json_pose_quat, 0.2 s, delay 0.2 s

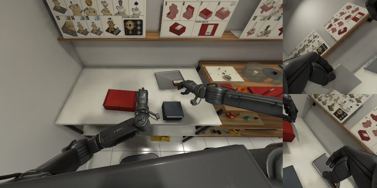R 456 -298 968, 30 9 -95, 91 26 31, 17, tips 12 25 104, 18 54 105, 3 54 105, -11 55 103, -23 57 92. L 476 -80 960, 76 -12 -64, -64 9 -77, 0, tips 13 -34 103, 17 -43 105, 4 -44 104, -11 -40 102, -23 -41 92. Base. Head -8 54. Camera 125 -12 1443, 58 -8 -81, -14 -99 0
{"right": {"position": [0.456, -0.298, 0.968], "rotation": [0.094, 0.594, 0.789, 0.126], "gripper": 0.017, "thumb": [0.012, 0.025, 0.104], "index": [0.018, 0.054, 0.105], "middle": [0.003, 0.054, 0.105], "ring": [-0.011, 0.055, 0.103], "little": [-0.023, 0.057, 0.092]}, "left": {"position": [0.476, -0.080, 0.960], "rotation": [0.274, -0.592, 0.687, -0.322], "gripper": 0.000, "thumb": [0.013, -0.034, 0.103], "index": [0.017, -0.043, 0.105], "middle": [0.004, -0.044, 0.104], "ring": [-0.011, -0.040, 0.102], "little": [-0.023, -0.041, 0.092]}, "base": [0.000, 0.000, 0.000], "head": [-0.141, 0.943]}

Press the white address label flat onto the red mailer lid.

{"right": {"position": [0.468, -0.263, 0.963], "rotation": [0.089, 0.561, 0.811, 0.137], "thumb": [0.012, 0.024, 0.104], "little": [-0.023, 0.056, 0.092]}, "left": {"position": [0.487, -0.044, 0.959], "rotation": [0.271, -0.585, 0.692, -0.324], "thumb": [0.014, -0.041, 0.101], "index": [0.017, -0.037, 0.103], "middle": [0.004, -0.041, 0.103]}, "head": [-0.138, 0.943]}
